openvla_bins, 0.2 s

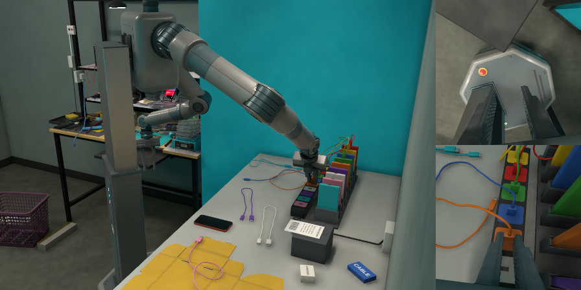R 396 146 1683, 25 60 76, 90 15 -41, 16. L -368 127 2173, 6 99 12, 97 -9 24, 40. Base. Camera 1605, 0 -94 -35

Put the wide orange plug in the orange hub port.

127 130 128 128 128 128 0 128 128 128 128 128 128 80 128 128 128
